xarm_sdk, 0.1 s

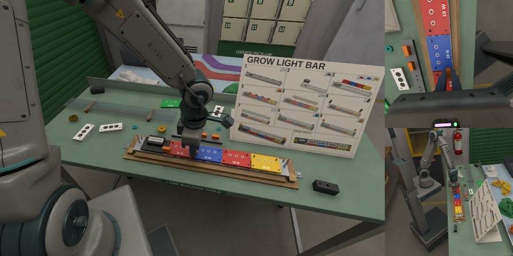R 172 -338 62, 0 -1 -100, -77 64 0, 11. Base. Camera -132 -162 509, 62 -35 -71, -48 -88 1
arm.set_servo_cartesian([172.3, -338.2, 61.9, -179.9, -0.5, -129.5])
arm.set_gripper_position(84)
base.move(0.0, 0.0, 0.0)

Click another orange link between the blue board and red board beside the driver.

arm.set_servo_cartesian([172.3, -338.2, 55.9, -179.8, -0.5, -129.5])
arm.set_gripper_position(0)
